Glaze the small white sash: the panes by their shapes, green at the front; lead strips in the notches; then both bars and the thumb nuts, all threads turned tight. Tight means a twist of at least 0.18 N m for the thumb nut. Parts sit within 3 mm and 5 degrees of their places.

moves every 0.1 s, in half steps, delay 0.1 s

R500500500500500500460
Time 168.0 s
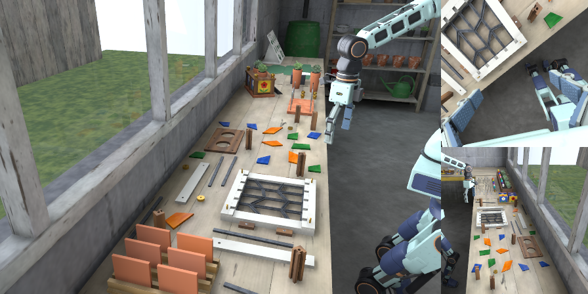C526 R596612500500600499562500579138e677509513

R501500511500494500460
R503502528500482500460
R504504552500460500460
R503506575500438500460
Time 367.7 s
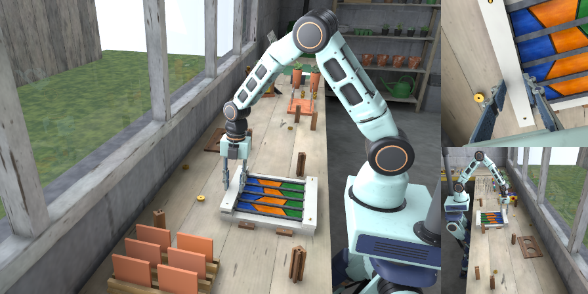C526 R514663503500600500597500475039e558526464

hold
hold
R500500500500500500510
hold
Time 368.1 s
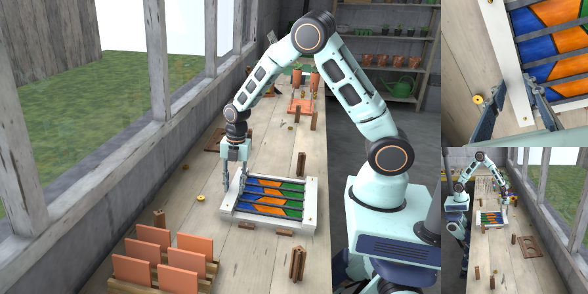C526 R514664503500600500597500475039e557526464

hold
hold
R500496500
R500488500
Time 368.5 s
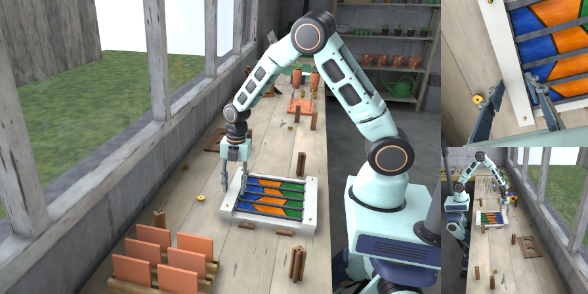C526 R514663503500600500597500475049e558526464

R498460493500498500500
R494422482500494500500
R483404458500486500500
R473416429500476500500
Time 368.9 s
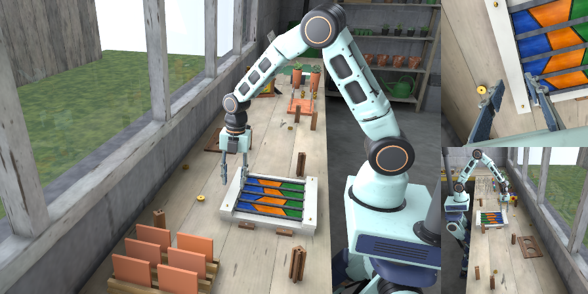C526 R512649498499600500598501480049e565520459

R465444404501466498500
R463468387501458498500
R468486378498452499500
R478492376498450499500
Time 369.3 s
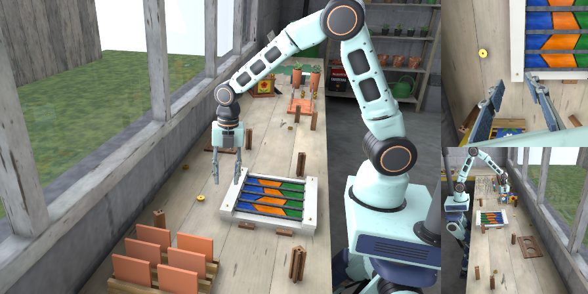C526 R505641475500600501600500510049e570516450

R486492375500448500500
R493492373500446500500
R500494373498444499500
R510494374498444499500
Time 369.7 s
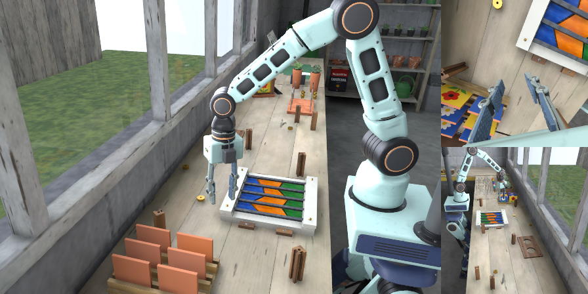C526 R503639448500600501588500548049e573515443

R521494377497446500500
R528496378497446500500
R535498381500446500500
R542502382500446500500
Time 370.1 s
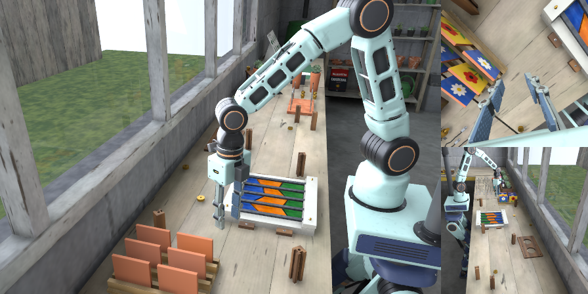C526 R509638421500600501561500579049e577514437

R553506385498446499500
R557508392498446499500
R567510397498448499500
R575510399498448499500
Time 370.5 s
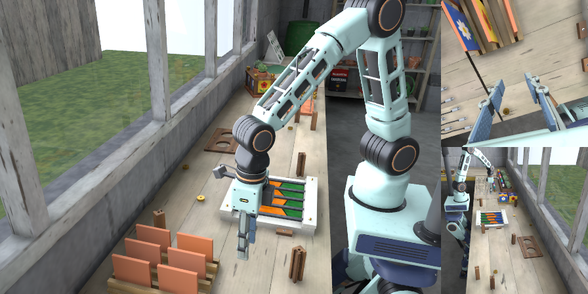C526 R522640397500600501524499597049e580513432

R581510404500452500500
R588510409500452500500
R588524417497456500500
R584548429498464499500
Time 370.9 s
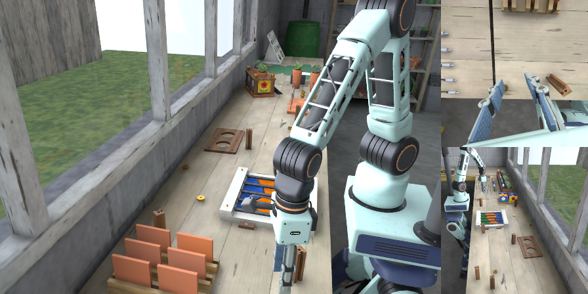C526 R540643378499600501489499599049e583513426

R571570445498472499500
R549582462498482499500
R526574480498492499500
R511556493498496499500
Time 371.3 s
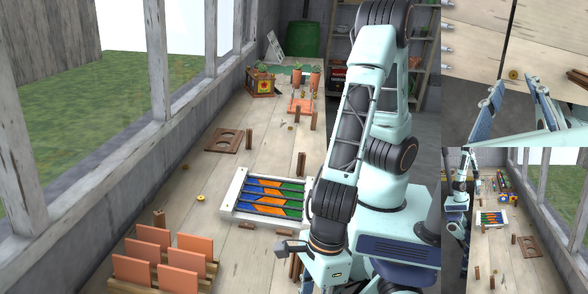C526 R551659369500600501474499597049e577519416

R501532498
R499512502
hold
hold
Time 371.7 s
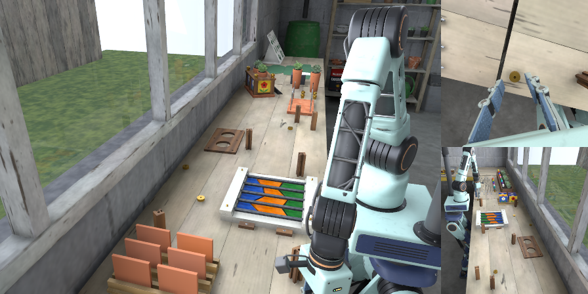C526 R552663369500600500473500596049e575521413

hold
R500506500500500500493
R500514500
R499522502
R499528502
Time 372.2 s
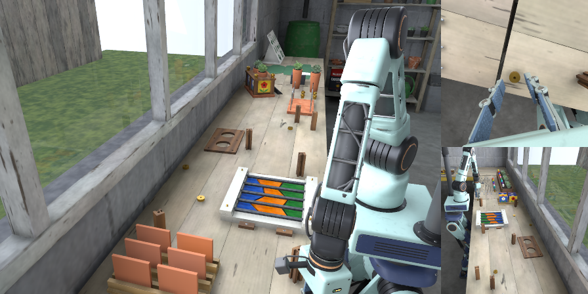C526 R552665369500600500473500596042e574522412

R500526500
R500520500
R500514500
R500510500
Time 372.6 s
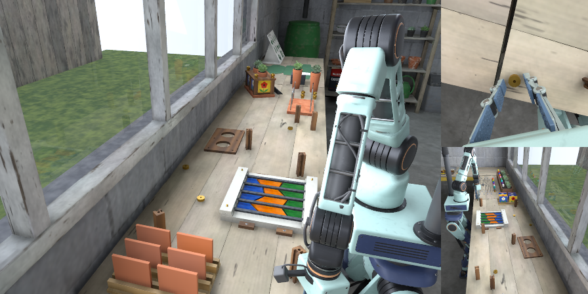C526 R552670369500600500473500596042e572524409

hold
R500502500500502500500
R500500500
hold
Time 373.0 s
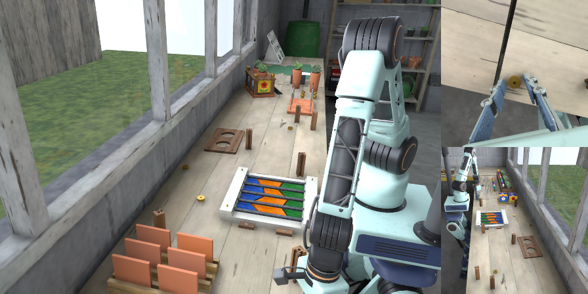C526 R552671369500600500474500597042e571525408

R500500500500500500476
hold
hold
hold
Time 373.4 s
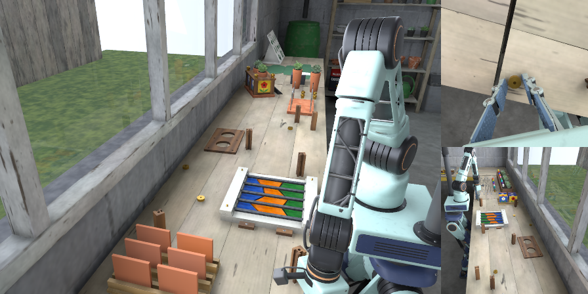C526 R552671369500600500474500597027e571525408

hold
hold
R500498500
R500490500
R499474502
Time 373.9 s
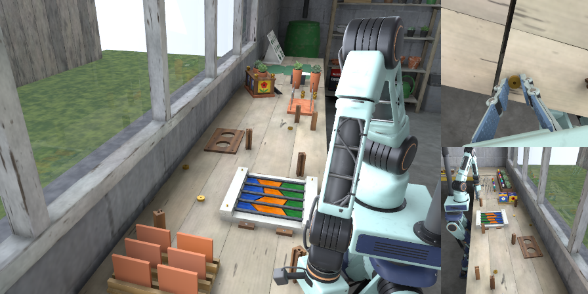C526 R552671369500600500474500597026e572524409

R486438507500498500500
R470406514500496500500
R443402528500492500500
R422416542500488500500
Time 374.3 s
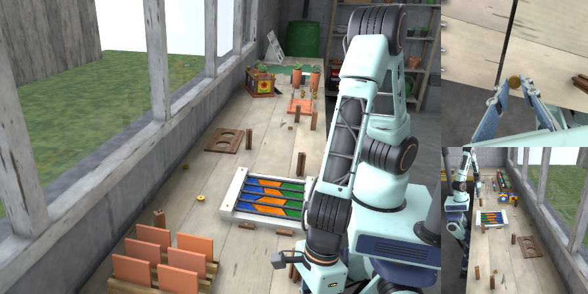C526 R547656371499600500472500596026e577517421

R410432556501486498500
R406442568501484498500
R408460577502482501500
R413474587502480501500
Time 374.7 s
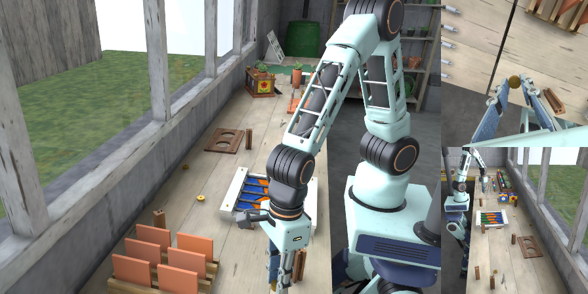C526 R528642384501600499461501592026e576515431

R420482597502478501500
R427486605502478501500
R437488611502476501500
R446490616502476501500
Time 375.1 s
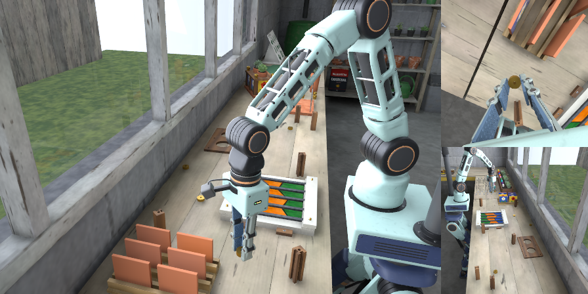C526 R511638405500600500447500585026e573515440

R458494621502476501500
R467498623500476500500
R479500623500476500500
R490502626502476501500
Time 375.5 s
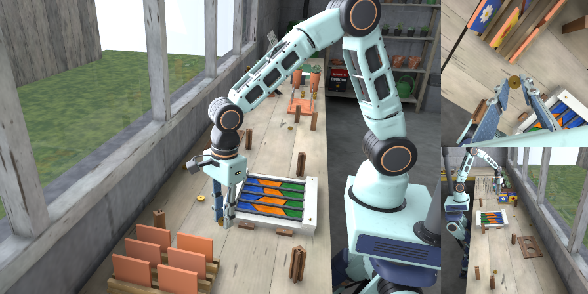C526 R502637431500600499433501574026e572515449

R503504626502474501500
R511504625503474500500
R521502626503476500500
R532502622503476500500
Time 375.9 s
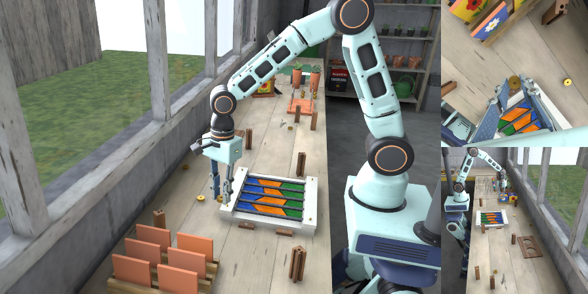C526 R503638459500600499420500560026e575515458

R546504618502474501500
R554504614500474500500
R565502610501476498500
R574502602501476498500
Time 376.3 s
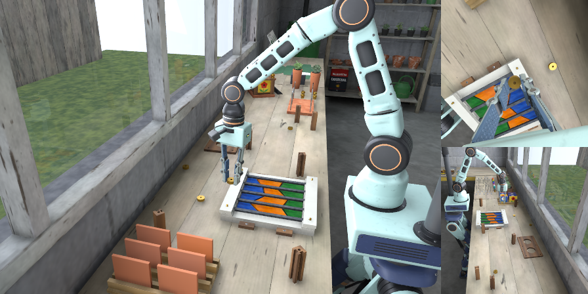C526 R514639485500600499410500544026e581514465

R583502594503476500500
R591504588503476500500
R600504580501476498500
R605504571501476498500
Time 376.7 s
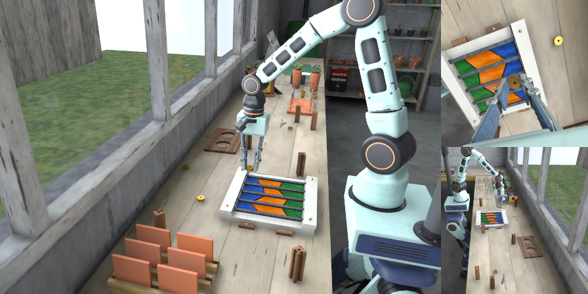C526 R532639505499600500404499527026e590512468

R611504560501476498500
R617504547501476498500
R623502533501478498500
R624504522500478497500
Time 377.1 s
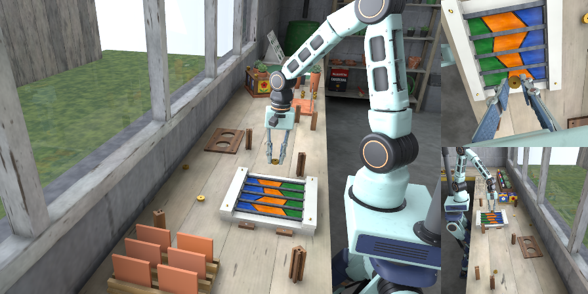C526 R557640517499600500401499510026e600510466

R627506509500480497500
R619512500501482498500
R593538491501486498500
R560564490500490497500
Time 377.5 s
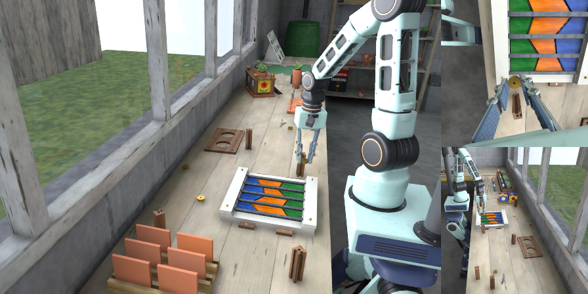C526 R583643518499600500400499496026e606508462

R527564496
R508544499
R501522498
hold
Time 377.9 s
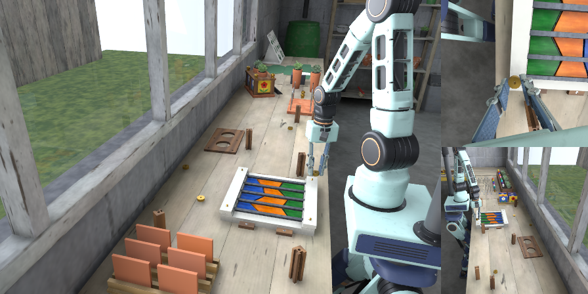C526 R589654517500600500400500493026e604511471

hold
hold
R498506509
R497514516
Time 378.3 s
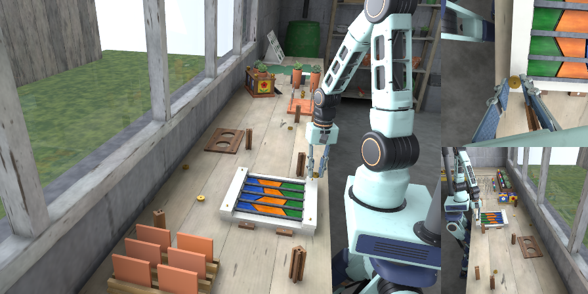C526 R589655517500600500400500493026e604511472

R496520520
R495520522e499512536
R497516516e506510528
R499512507500504500500e504506517
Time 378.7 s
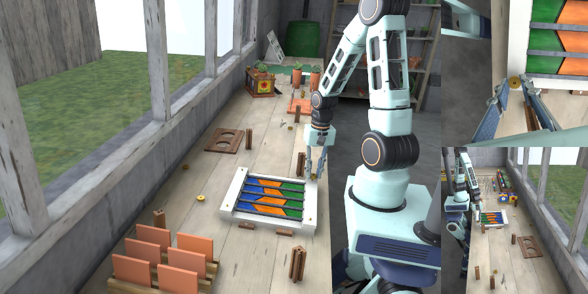C526 R588659521500600499400500493026e603513479

R500506500500524500500
R498504499502548501500
R498504499502578501500
R498502499500604500500
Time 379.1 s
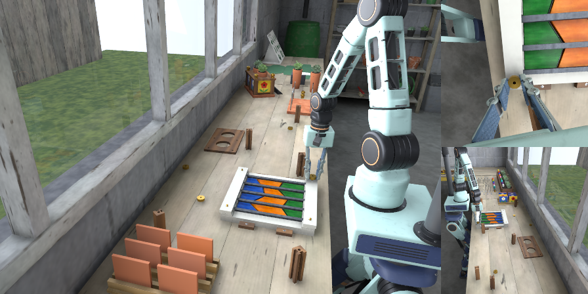C526 R588660522500600500402500518025e602513479

R498502499499614502500
R498502499499616502500
R497502497500616500500
R497502497500616500500
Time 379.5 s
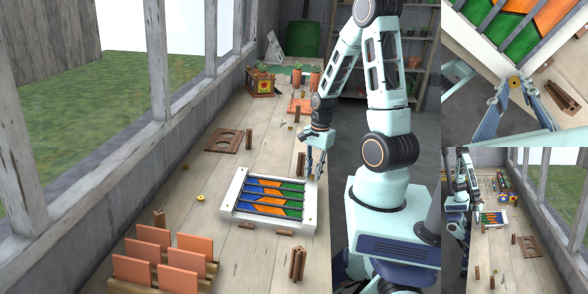C526 R588660522500600500447500585025e597514478

R496502499499616502500
R496502499499616502500
R496502499499614502500
R496502499499614502500
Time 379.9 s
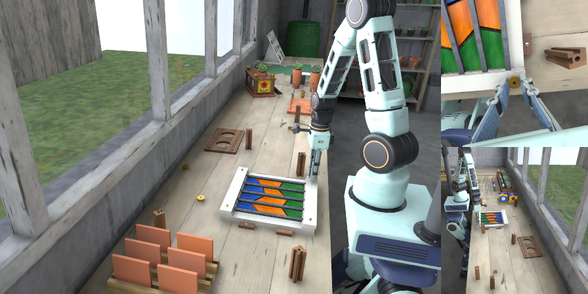C526 R588660522501600500529500596025e593514477

R496502499499616502500e467506493
R494502498499616502500
R494504498499616502500
R494504498499616502500
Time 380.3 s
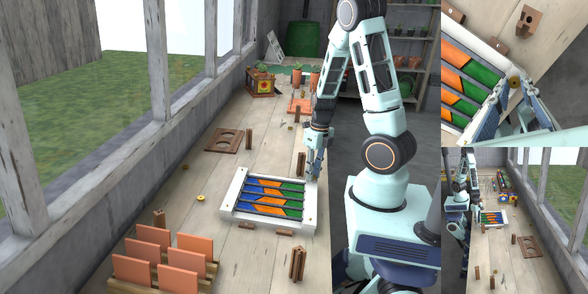C526 R589660522501600500591499541025e586515475

R494504498499616502500
R494504498499616502500
R494504498499616502500
R495504496499614502500
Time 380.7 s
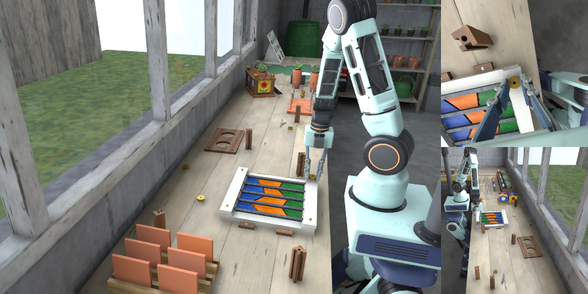C526 R589660522501600500591499458025e579517473

R495504496499616502500e454518490
R495504496499616502500
R495504496499614502500
R495504496497616500500
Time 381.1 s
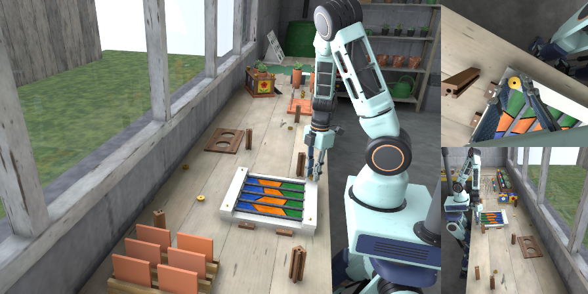C526 R589660522500600500529500404025e570520470

R495504496497616500500
R495504496497614500500
R495506496497616500500
R495506493497616500500
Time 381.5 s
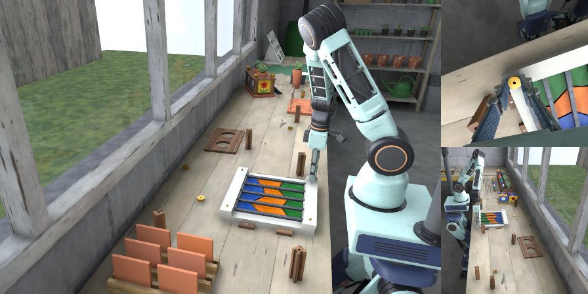C526 R589660522500600500447501415025e559526468

R495506493497614500500
R495506493497616500500
R495506493497616500500e438556491
R495506493497612500500e438562491
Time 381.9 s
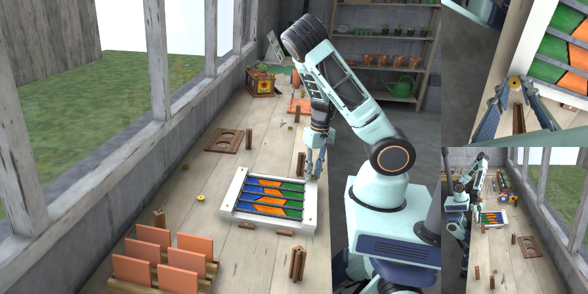C526 R589659522501600501401501485025e548535465

R495506493497604500500e453552495
R495506493496590502500e467540499
R495506493496556502500e482524500
hold
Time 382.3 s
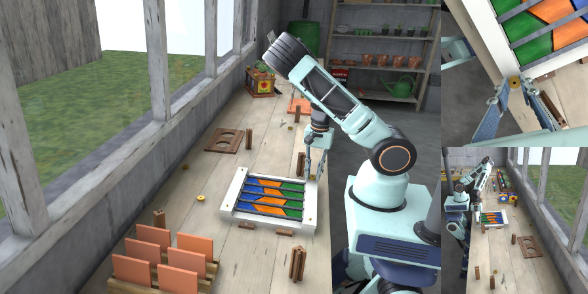C526 R589659522501600501415500553025e541543464

hold
hold
R495506493497476500512
R495506493499448502500
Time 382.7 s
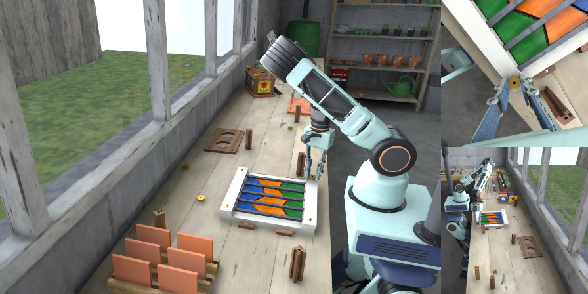C526 R589659522501600501416500555025e541543464

R495506493499418502500
R498500499499398502500
R499498502499388502500
R499498502502386501500e539460509
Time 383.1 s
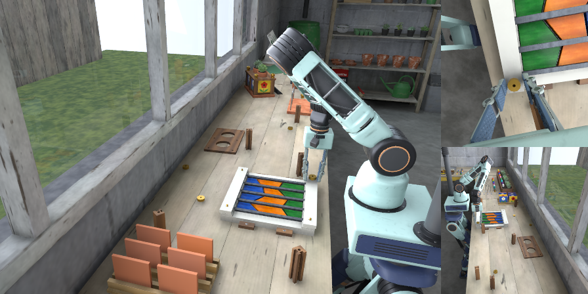C526 R588660521500600499400500494037e548535466

R500498500502386501500
R500500500502386501500
R500500500502386501500
R500500500502386501500
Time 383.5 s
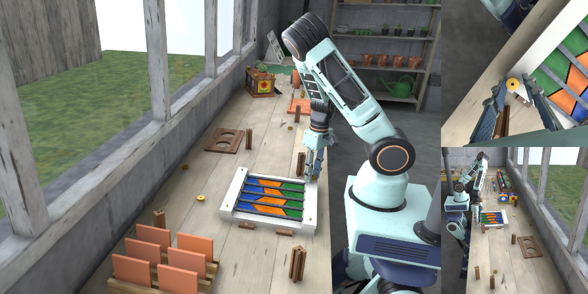C526 R588660522500600500439500421037e558527468

R500498500500386500500
R500498500500388500500
R500500500502388501500
R502500501502386501500
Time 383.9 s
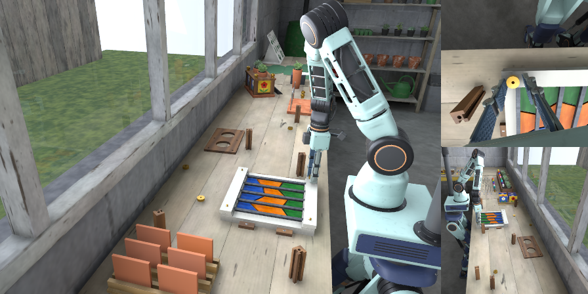C526 R588660521501600500520500402037e569521471

R502498501500386500500
R499498502500386500500
R500500500500386500500
R502500501502386501500
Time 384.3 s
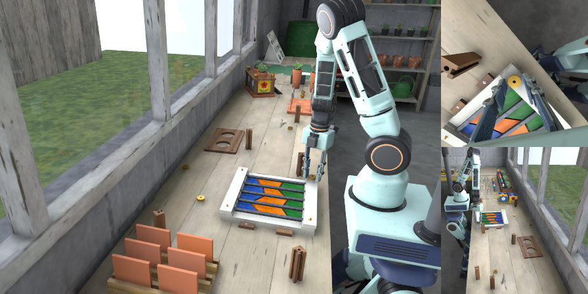C526 R588660522501600500587499451037e578517473

R500500500502386501500
R500500500500388500500
R500500500500388500500
R502498501500388500500
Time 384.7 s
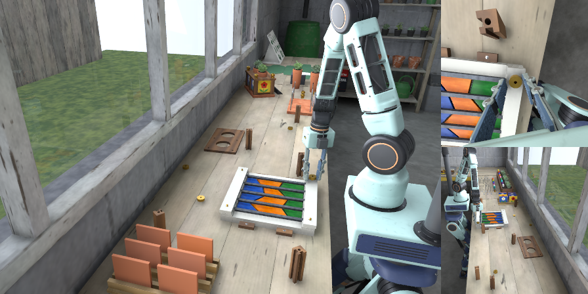C526 R588660522500600500594500533037e586515475

R500498500500386500500
R500500500500386500500
R500500500500388500500
R502500501500386500500
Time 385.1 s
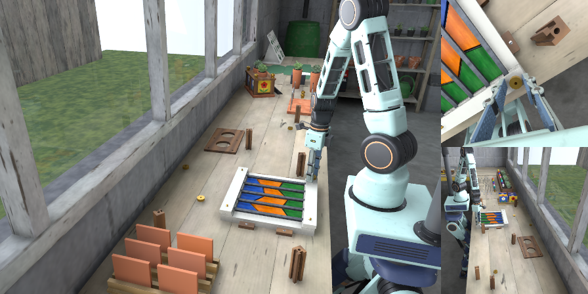C526 R588660522500600500538500593037e592514477

R502500501500386500500e517500504
R500500500500388500500
R498500499500388500500
R502500501500388500500
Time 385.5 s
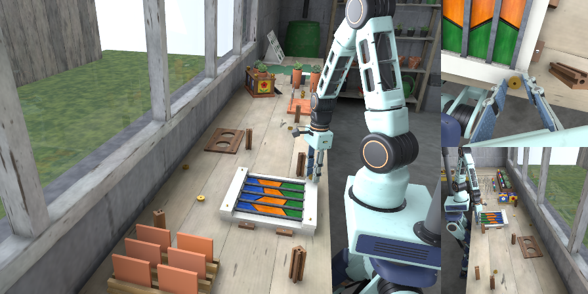C526 R588660522501600500455501589037e596514478

R502500501500386500500
R500500500500388500500
R501500498500396500500
R500500500500412500500
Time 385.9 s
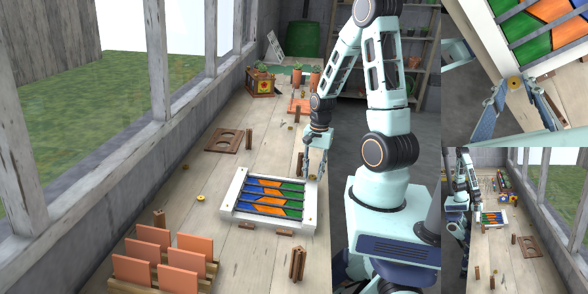C526 R588660522501600500403501526037e601514479

R500500500500446500500
R500500500500482500500
hold
hold
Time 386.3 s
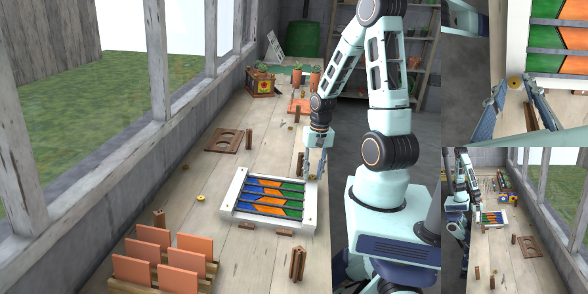C526 R588660522501600500400501493037e602514480

R500500500500524500481
R500500500500552500500
R500500500499580502500
R498500499499602502500
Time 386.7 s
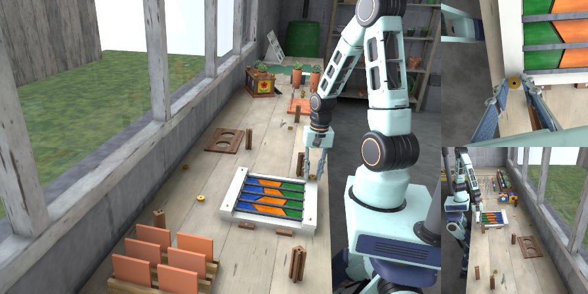C526 R588660522501600500402501519027e601514479

R498500499500612500500
R498500499500612500500
R498500499500614500500
R498500499500614500500
